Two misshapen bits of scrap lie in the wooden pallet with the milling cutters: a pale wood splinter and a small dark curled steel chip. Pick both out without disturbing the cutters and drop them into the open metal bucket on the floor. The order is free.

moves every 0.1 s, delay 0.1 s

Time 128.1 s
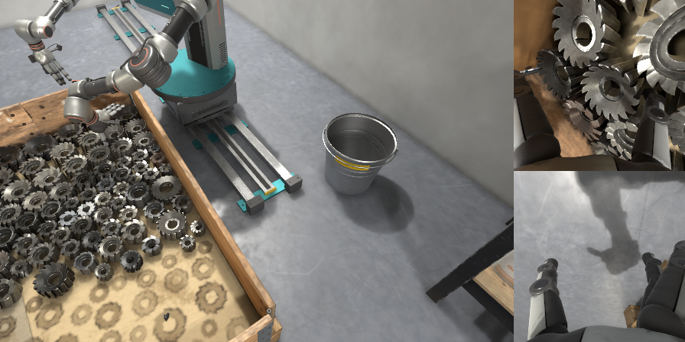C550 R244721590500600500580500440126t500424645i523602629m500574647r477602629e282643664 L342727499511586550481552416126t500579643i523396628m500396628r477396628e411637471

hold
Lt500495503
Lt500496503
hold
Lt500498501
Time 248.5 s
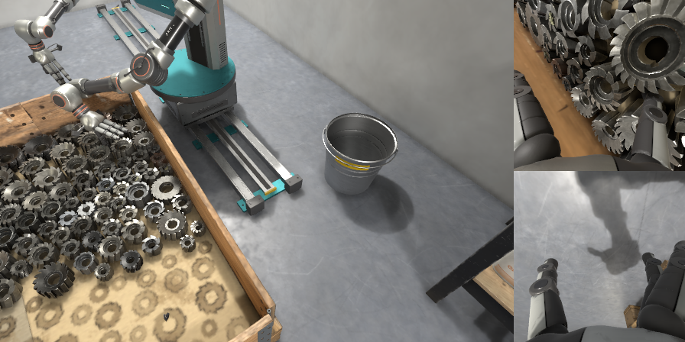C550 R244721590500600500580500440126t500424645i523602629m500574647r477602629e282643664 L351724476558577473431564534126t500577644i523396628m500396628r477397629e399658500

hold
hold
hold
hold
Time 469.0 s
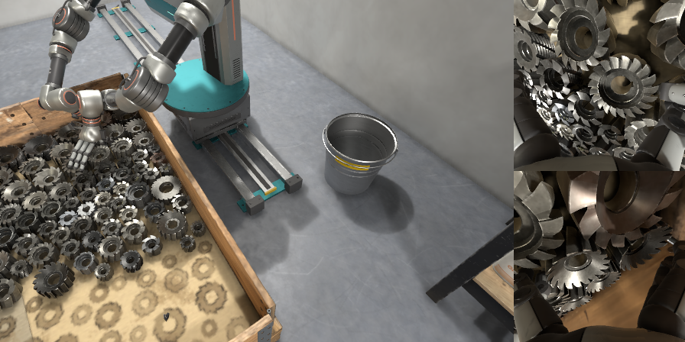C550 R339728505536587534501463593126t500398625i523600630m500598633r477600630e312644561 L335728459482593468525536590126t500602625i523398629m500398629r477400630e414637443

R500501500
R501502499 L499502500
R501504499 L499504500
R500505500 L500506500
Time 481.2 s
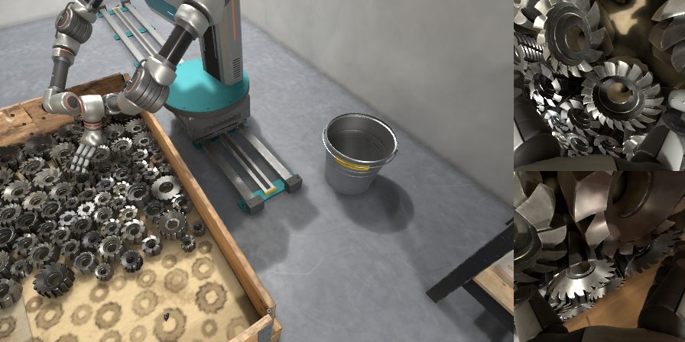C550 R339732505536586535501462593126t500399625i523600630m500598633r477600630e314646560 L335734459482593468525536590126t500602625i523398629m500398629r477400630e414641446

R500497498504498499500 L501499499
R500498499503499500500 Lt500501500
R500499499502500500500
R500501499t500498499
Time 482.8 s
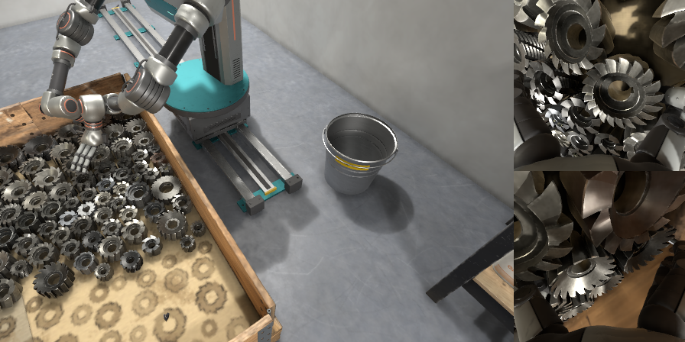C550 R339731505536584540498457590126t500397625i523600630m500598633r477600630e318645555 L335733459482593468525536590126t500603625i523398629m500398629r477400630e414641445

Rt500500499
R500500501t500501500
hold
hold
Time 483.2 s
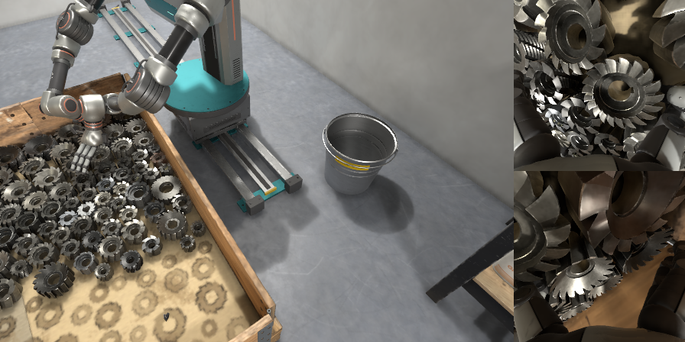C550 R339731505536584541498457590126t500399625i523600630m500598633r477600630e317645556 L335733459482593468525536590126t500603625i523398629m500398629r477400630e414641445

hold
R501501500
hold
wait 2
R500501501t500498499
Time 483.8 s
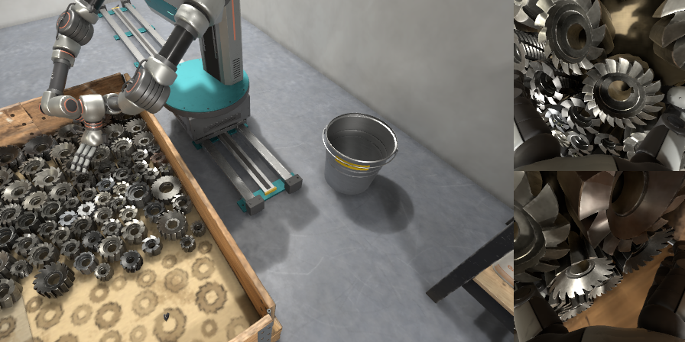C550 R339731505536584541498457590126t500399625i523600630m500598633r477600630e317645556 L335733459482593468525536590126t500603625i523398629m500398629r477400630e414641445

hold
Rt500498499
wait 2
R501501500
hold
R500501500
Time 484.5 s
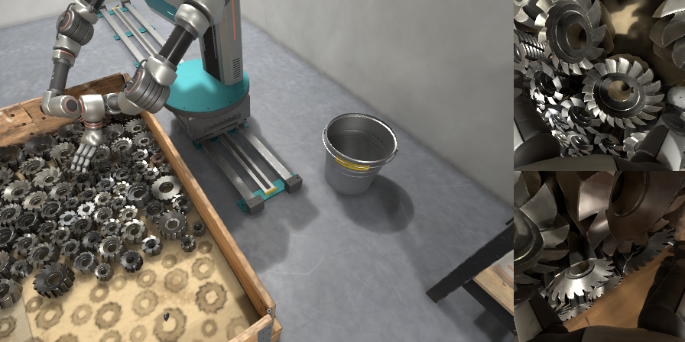C550 R339732505536584540498457590126t500396624i523600630m500598633r477600630e317646556 L335733459482593468525536590126t500603625i523398629m500398629r477400630e414641445

Rt500501501
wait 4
R499500501t500501501
hold
R499501501
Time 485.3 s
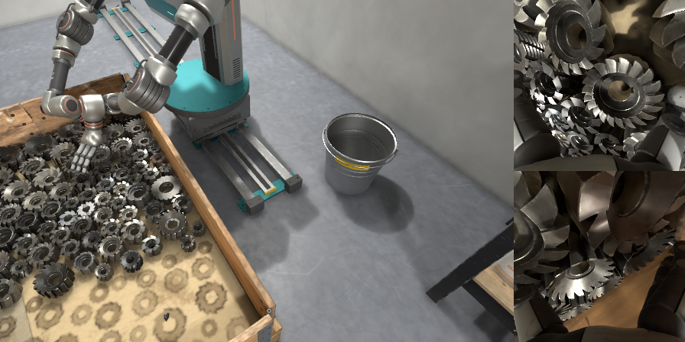C550 R339732505536584540498458591126t500397624i523600630m500598633r477600630e317646556 L335733459482593468525536590126t500603625i523398629m500398629r477400630e414641445

R499501502t500502501
R499500502
hold
hold
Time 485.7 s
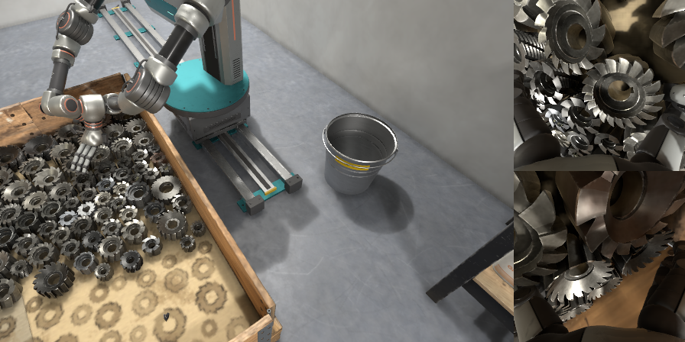C550 R338732506536584540498457591126t500398625i523600630m500598633r477600630e317646557 L335733459482593468525536590126t500603625i523398629m500398629r477400630e414641445

R500501500
hold
R500501501
R500502502
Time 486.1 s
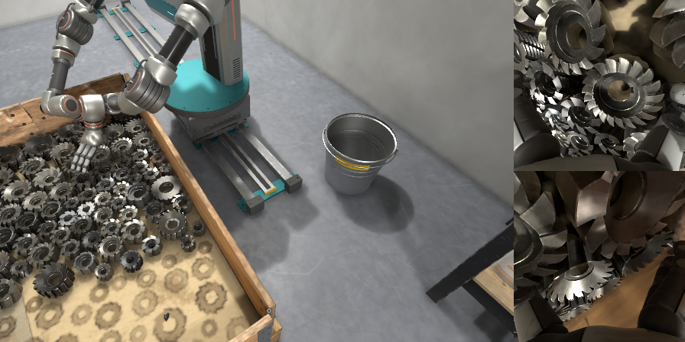C550 R338732506536584540498458591126t500398625i523600630m500598633r477600630e317646557 L335733459482593468525536590126t500603625i523398629m500398629r477400630e414641445

R499501502t500499500
R499501502
hold
Rt500501501
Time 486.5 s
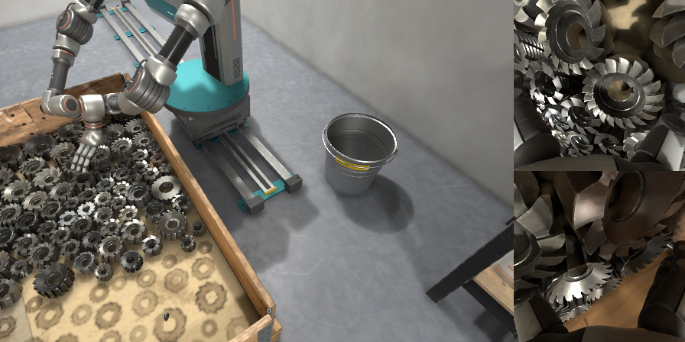C550 R338732506536584540498458591126t500397624i523600630m500598633r477600630e316646557 L335733459482593468525536590126t500603625i523398629m500398629r477400630e414641445

hold
Rt500502501
hold
R499499501 L499501500501501499500
R499498501 L498502501501502499500
R500498499 L499501501501502500500
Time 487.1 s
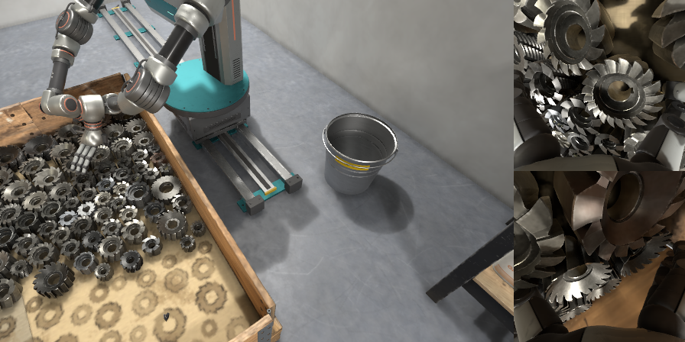C550 R338732507536584540498457590126t500398625i523600630m500598633r477600630e316645558 L335734459483593469527535590126t500603625i523398629m500398629r477400630e414641445

R501498498500499500500 L501501501e499497499
R500500499498498501500t500499500 L501501500
R500502499497496502500 L500501500
R499504499496495502500 L501502500
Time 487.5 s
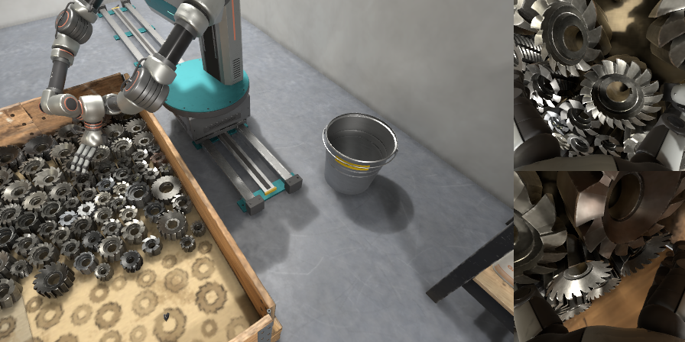C550 R338731506534585539497459591126t500398625i523600630m500598633r477600630e316645557 L335734460482594470528534590126t500603625i523398629m500398629r477400630e414640445

R499504499495495502500
R499503500496497501500
R500502500498498501500
R500502500499499500500
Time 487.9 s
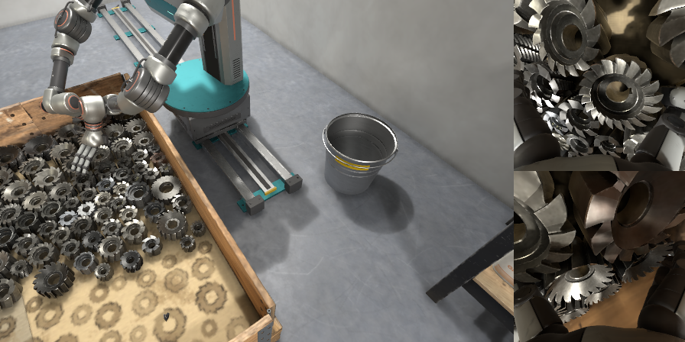C550 R337733506529588536492464593126t500397625i523600630m500598633r477600630e314645559 L335734460482594470528534590126t500603625i523398629m500398629r477400630e414640445

hold
hold
hold
hold
R500501500
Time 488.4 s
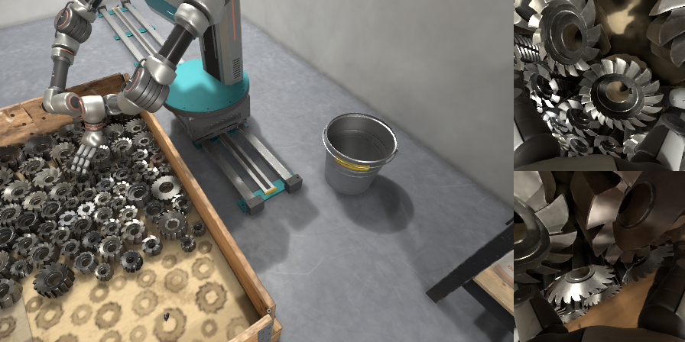C550 R337733506530588536491465593126t500397625i523600630m500598633r477600630e314645559 L335734460482594470528534590126t500603625i523398629m500398629r477400630e414640445

hold
hold
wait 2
R500501500
Rt500501500
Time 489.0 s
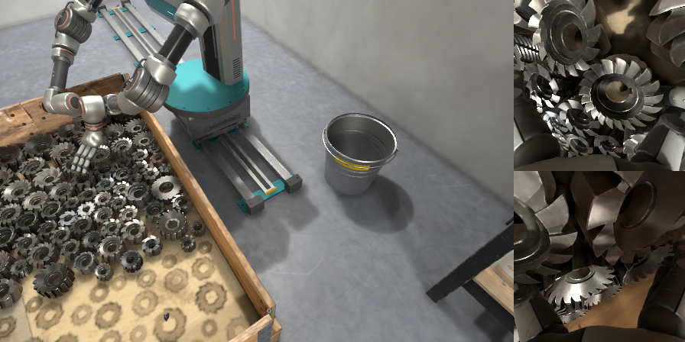C550 R337734506530588536491465593126t500397625i523600630m500598633r477600630e314645559 L335734460482594470528534590126t500603625i523398629m500398629r477400630e414640445

hold
hold
hold
R499501500
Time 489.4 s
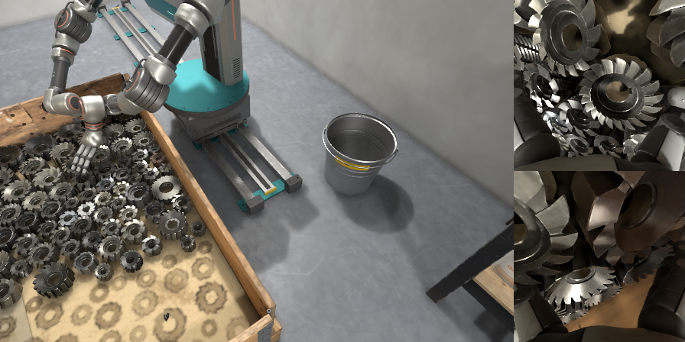C550 R337734506530588536492465593126t500398625i523600630m500598633r477600630e315645559 L335734460482594470528534590126t500603625i523398629m500398629r477400630e414640445

Lt500499500
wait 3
R500500500 Lt500501500
Rt500499500
R499500500
hold
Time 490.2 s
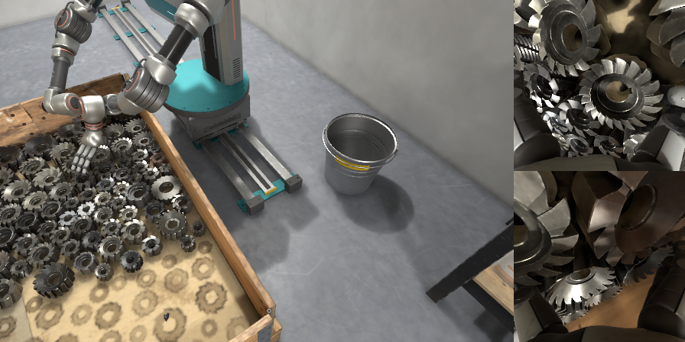C550 R337734506530588536491465593126t500397624i523600630m500598633r477600630e315645559 L335734460482594470528534590126t500603625i523398629m500398629r477400630e414640445

Lt500499500
Rt500501500
hold
R500499500
R501498500 L500499500
L500498500
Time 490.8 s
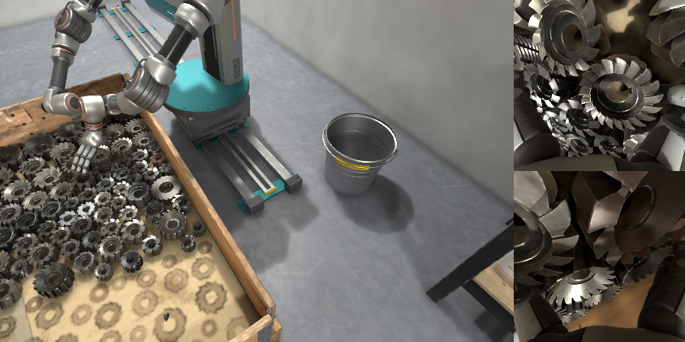C550 R337733506530588536492465593126t500398625i523600630m500598633r477600630e314645559 L335734460482594470528534590126t500602625i523398629m500398629r477400630e414640445

R501500501 L500498500
hold
R501501501
R501501500
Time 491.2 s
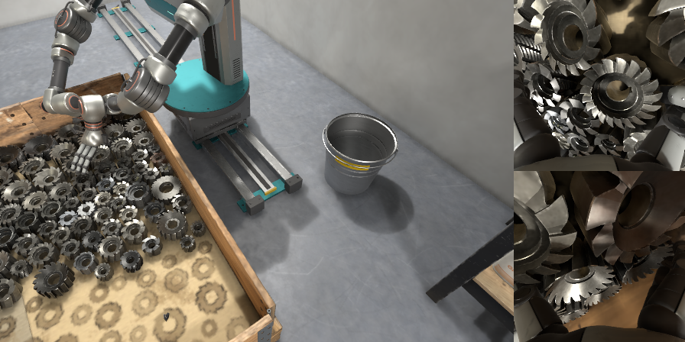C550 R337733506530588536492465593126t500398625i523600630m500598633r477600630e314645559 L335734460482594470528534590126t500602625i523398629m500398629r477400630e414640445

R500502500
hold
hold
hold
Rt500499500
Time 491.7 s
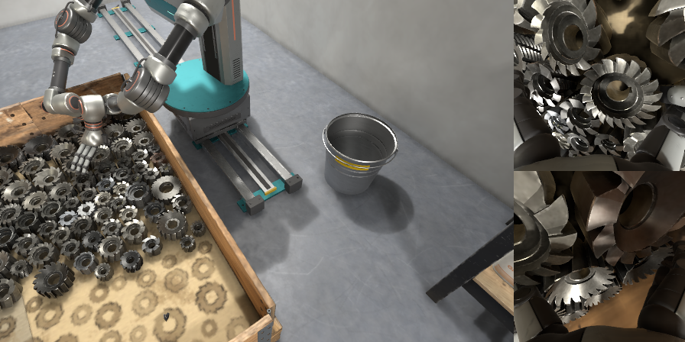C550 R337734506530589536491465593126t500398625i523600630m500598633r477600630e314645559 L335734460482594470528534590126t500602625i523398629m500398629r477400630e414640445

R499501499
hold
R500500500
hold
hold
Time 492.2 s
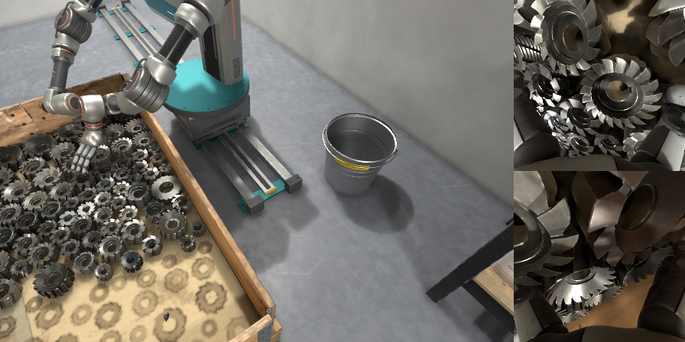C550 R337734506530589536492465593126t500397625i523600630m500598633r477600630e314645559 L335734460482594470528534590126t500602625i523398629m500398629r477400630e414640445

hold
hold
hold
hold
hold
Rt500501501
hold
Rt500502501
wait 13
Rt500500501
Rt500500501
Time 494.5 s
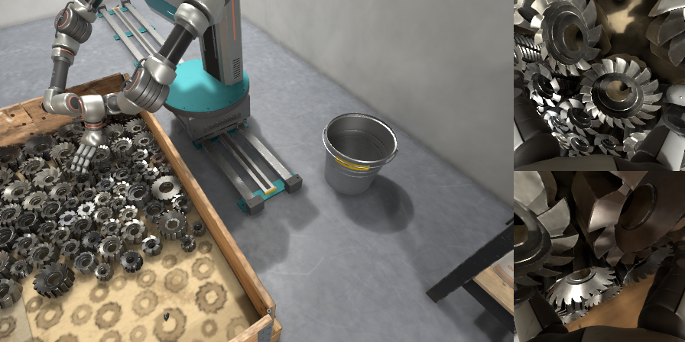C550 R337734506530589536492465593126t500398625i523600630m500598633r477600630e315645559 L335734460482594470528534590126t500602625i523398629m500398629r477400630e414640445

R499501499t500500501
Rt500501500
hold
hold
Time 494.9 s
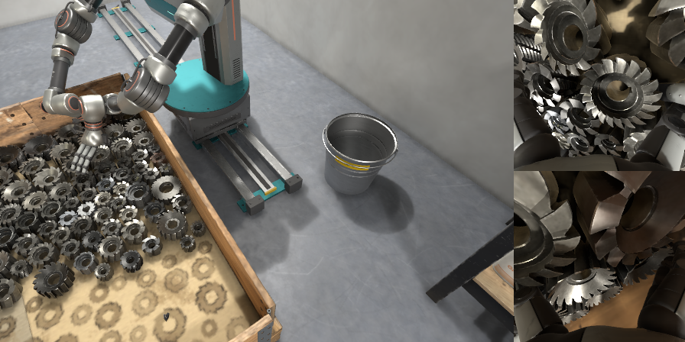C550 R337734505530589536492465593126t500398625i523600630m500598633r477600630e315645559 L335734460482594470528534590126t500602625i523398629m500398629r477400630e414640445

hold
R500500500
R499500500
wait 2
Rt500499500
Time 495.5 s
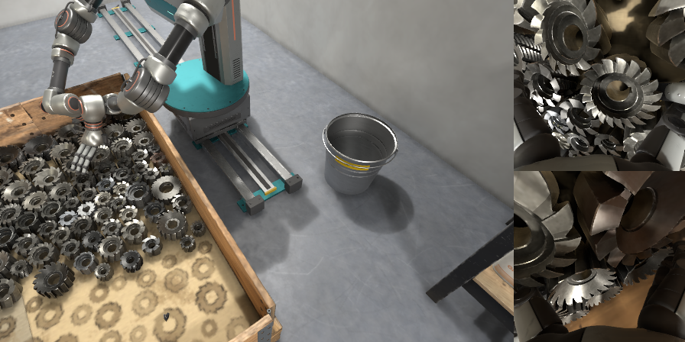C550 R336734505530588536492465593126t500397624i523600630m500598633r477600630e315645558 L335734460482594470528534590126t500602625i523398629m500398629r477400630e414640445

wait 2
R500500499
L500501500
R500500499
R500500499 L500502499
Rt500501500
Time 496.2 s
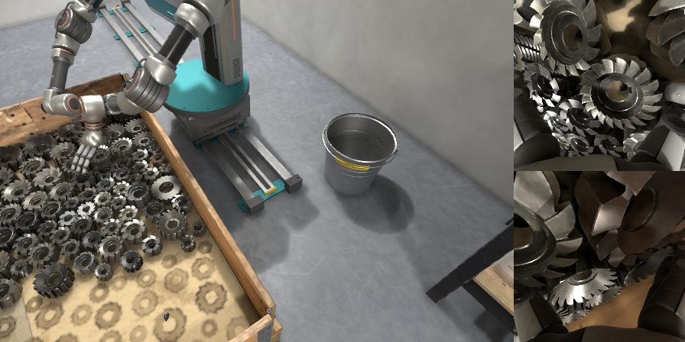C550 R336734505530588536492465593126t500397625i523600630m500598633r477600630e315645558 L335734460482594470528534590126t500602625i523398629m500398629r477400630e414640445

L500501499
L499501499
hold
hold
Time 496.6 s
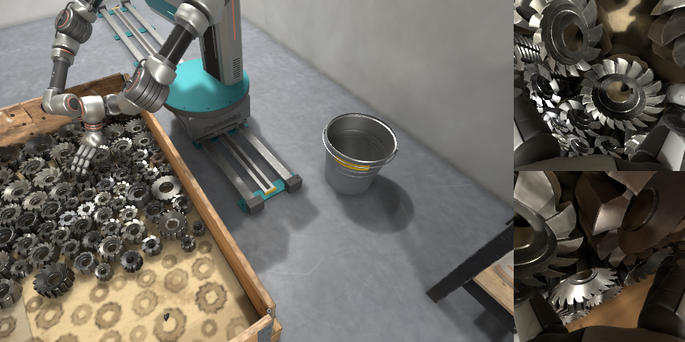C550 R336734505530588536491465593126t500398625i523600630m500598633r477600630e315645558 L335735459482594470528534590126t500602625i523398629m500398629r477400630e414640445

Rt500499499
hold
hold
L499501499
R501501500t500498499
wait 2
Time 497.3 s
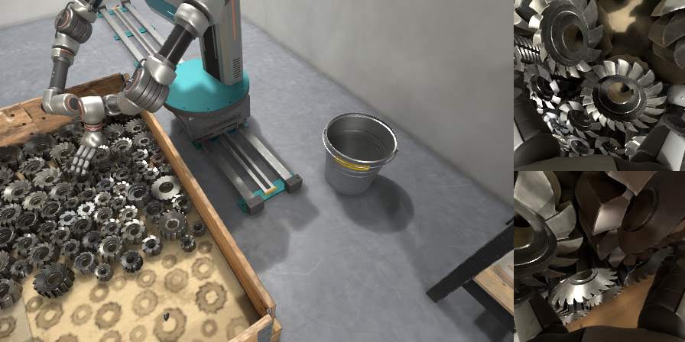C550 R336734505530589536492465593126t500398625i523600630m500598633r477600630e315645558 L335735459482594470528534590126t500602625i523398629m500398629r477400630e414640445

Rt500499499
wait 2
R500500501
hold
R500500502t500500499 L499500500
R499500502 Lt500501501
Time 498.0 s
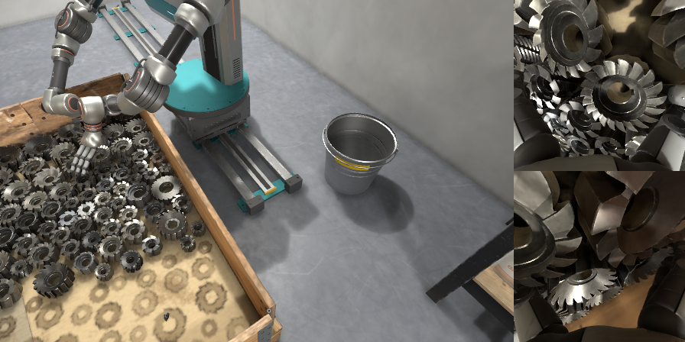C550 R336734505530588536492465593126t500397624i523600630m500598633r477600630e315645558 L335735459482594470528534590126t500602625i523398629m500398629r477400630e414640445

L499501501
L499501501
R499501501 L499501501t500498501
R499501502
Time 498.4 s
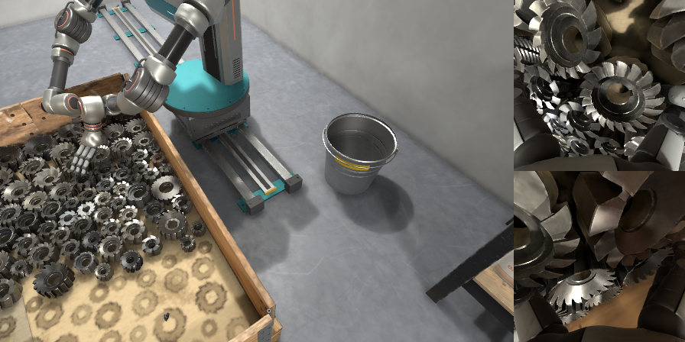C550 R336734506530589536492465593126t500398625i523600630m500598633r477600630e315645559 L334735459482594470528534590126t500605624i523398629m500398629r477400630e414640445

L499501500
Lt500498501
Rt500498498
hold
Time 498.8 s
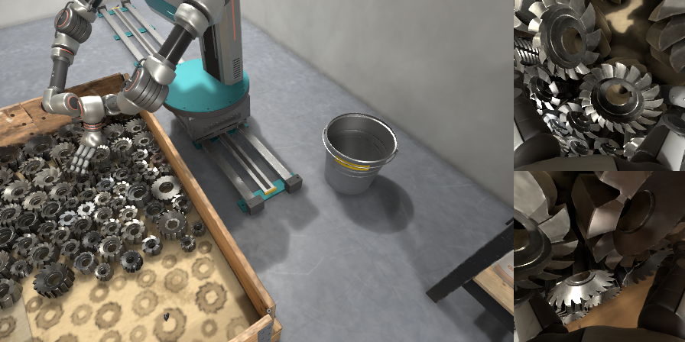C550 R336734506530589535492465593126t500398625i523600630m500598633r477600630e314645559 L334735460482594470528534590126t500603624i523398629m500398629r477400630e413640446

R500500500 Lt500498502
R500499500t500498498
R500497499t500497498 L500500499
R499495499
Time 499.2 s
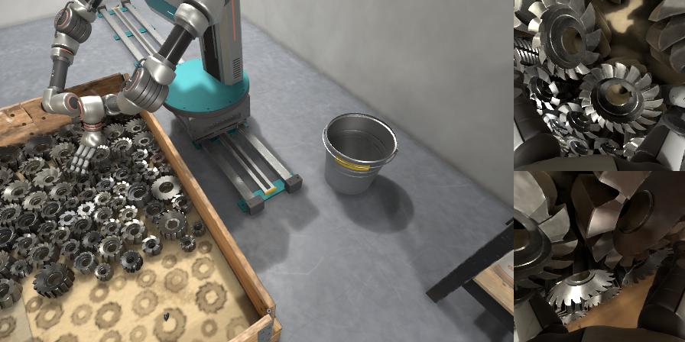C550 R336733506530588536492465593126t500398625i523600630m500598633r477600630e314645559 L334735460482594470528534590126t500603625i523398629m500398629r477400630e413640446

R500493500t500499499 Lt500498501
R501490500500502500500 L499500499
R502489500501505499500 Lt500498501
R503488500501506498500
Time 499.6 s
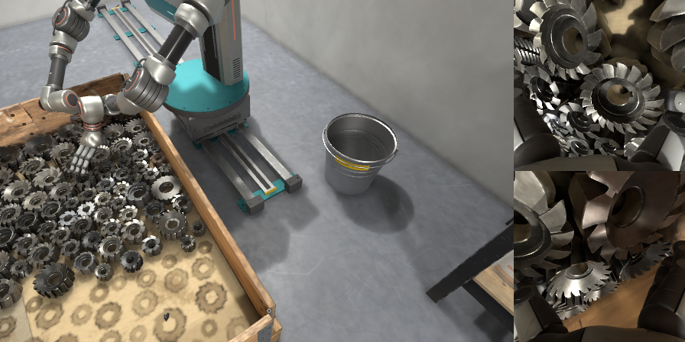C550 R336729506531588535495465593126t500397625i523600630m500598633r477600630e312643560 L334735460482594470528534590126t500602625i523398629m500398629r477400630e413640446

R503489501501505498500 L499500499
R502491501501504499500
R501494501501503499500
R501497500500502499500
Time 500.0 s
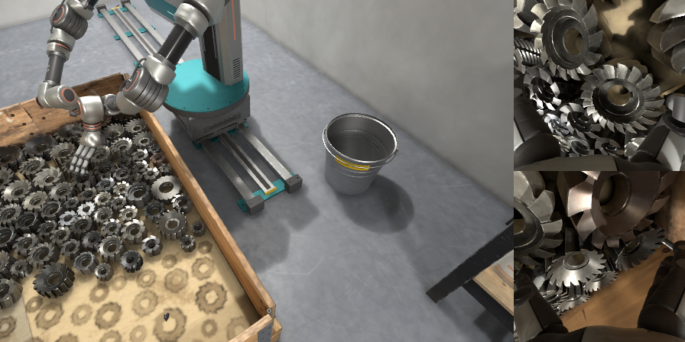C550 R337725506535587534500463593126t500398625i523600630m500598633r477600630e310643563 L334734459482594470528534590126t500602625i523398629m500398629r477400630e413640446

hold
Lt500499501
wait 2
L499500499t500499501
L499499499
L499498499
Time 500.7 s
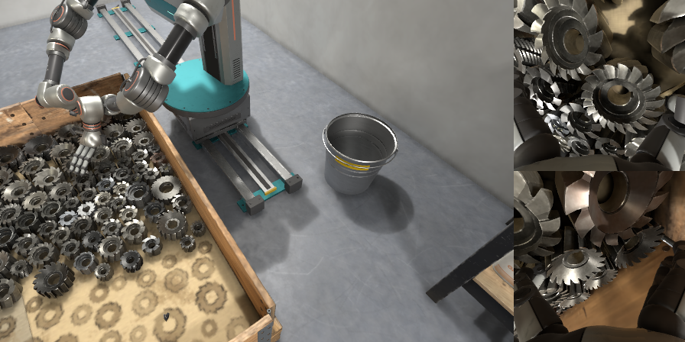C550 R337725506536587534501464593126t500398625i523600630m500598633r477600630e310643563 L334734459482594470528534590126t500602625i523398629m500398629r477400630e413640446

L500498498
L500499498
L500500498
hold
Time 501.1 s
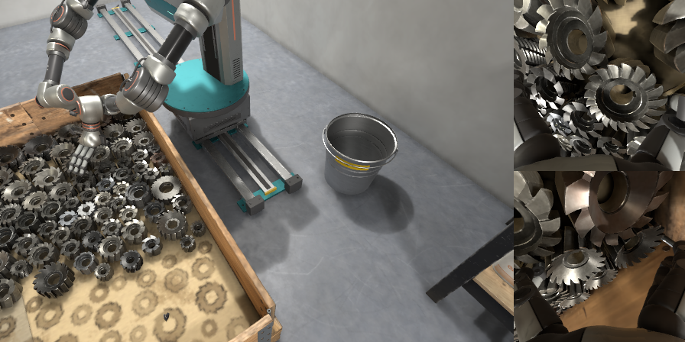C550 R337725506536587534501464593126t500398625i523600630m500598633r477600630e310643563 L334734459482594470528534590126t500602625i523398629m500398629r477400630e413640445

L500501499
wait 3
L499500500t500500501
L499500501
L499501501
L499501501
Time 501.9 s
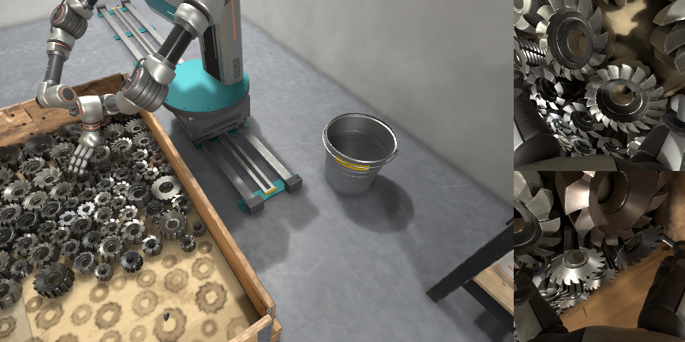C550 R337725506536587534501464593126t500398625i523600630m500598633r477600630e310643563 L333734459482594470528534590126t500603625i523398629m500398629r477400630e413640445

hold
Lt500498501
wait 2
R499500500 L499499501498501500500t500499500
R497500500 L498497502496503500500
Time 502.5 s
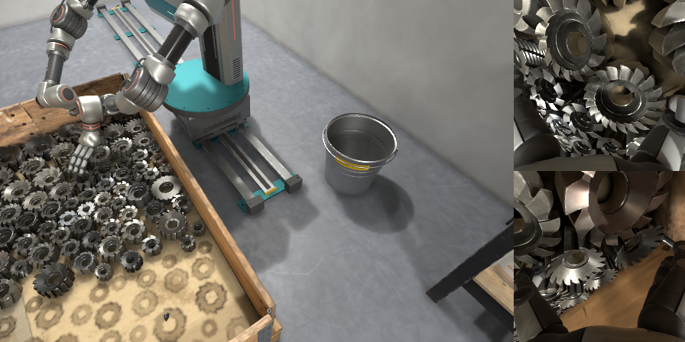C550 R337725506536587534501464593126t500398625i523600630m500598633r477600630e310643563 L333734459482594470528534590126t500602625i523398629m500398629r477400630e413640446

R496500501 L497496502496504501500
R496500501 L496496502496505501500t500501500
L496496503495505501500
R498500500 L497495503494505502500
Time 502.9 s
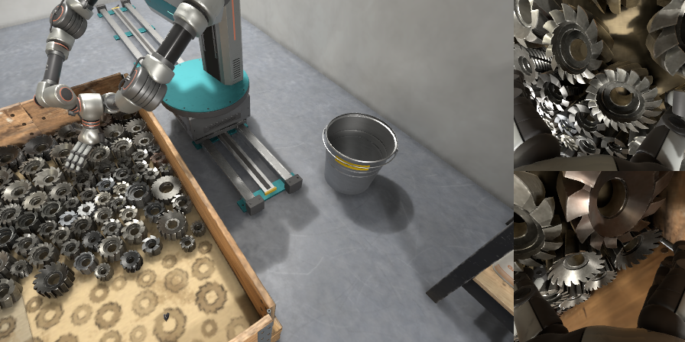C550 R336725506536587534501464593126t500398625i523600630m500598633r477600630e309642563 L331732460478591464534541584126t500602625i523398629m500398629r477400630e412639446

L497495502494505502500
L498496501495505501500e497496499
L498497501496505501500
L499497501496505502500
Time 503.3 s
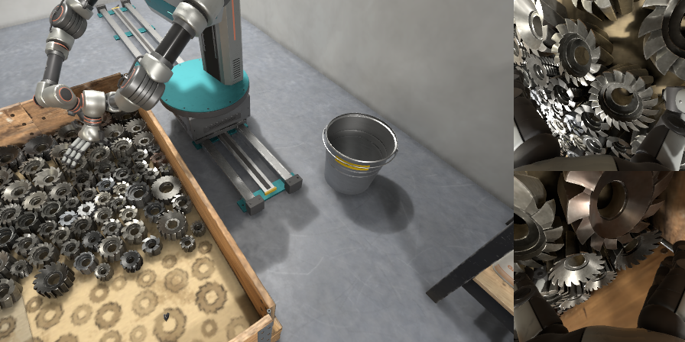C550 R336725506536587534501464593126t500398625i523600630m500598633r477600630e309643563 L330730460474588459539548579126t500602625i523398629m500398629r477400630e411639446

L501498499
L501500497
hold
hold
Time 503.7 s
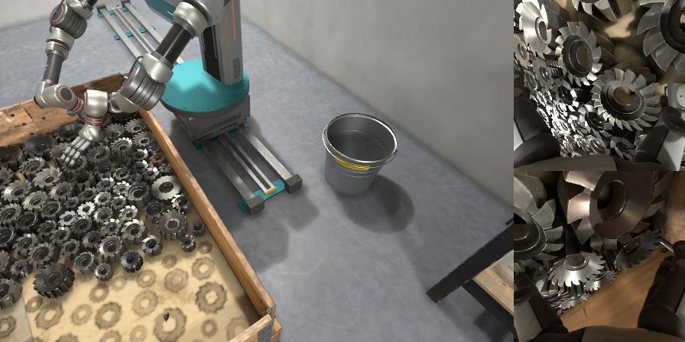C550 R335725506536587534501464593126t500398625i523600630m500598633r477600630e309643563 L330729460471586458541551576126t500603625i523398629m500398629r477400630e411638446

hold
L501500500
Lt500500499
L500501500
hold
Lt500501500
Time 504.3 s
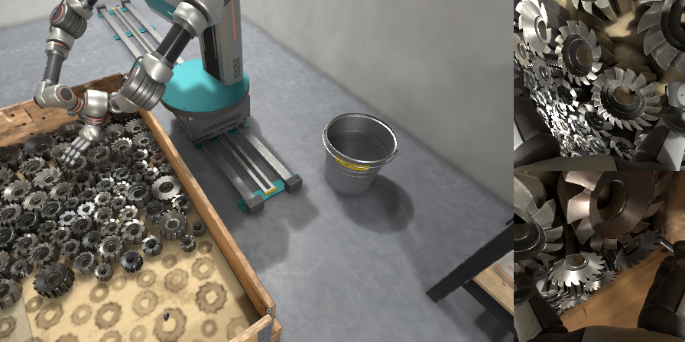C550 R336725506536587534501464593126t500398625i523600630m500598633r477600630e309643563 L331729460471586458541551576126t500602625i523398629m500398629r477400630e412638445

hold
hold
hold
L500501500
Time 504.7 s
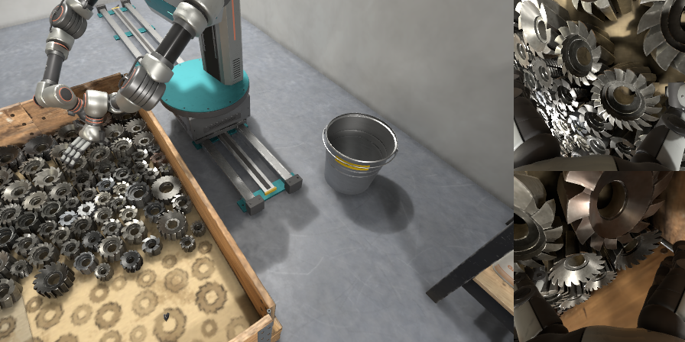C550 R336725506536587534501464593126t500398625i523600630m500598633r477600630e309643563 L331729460471586458541550576126t500603625i523398629m500398629r477400630e411638445

hold
hold
L500501500t500499500
hold
hold
L500501500
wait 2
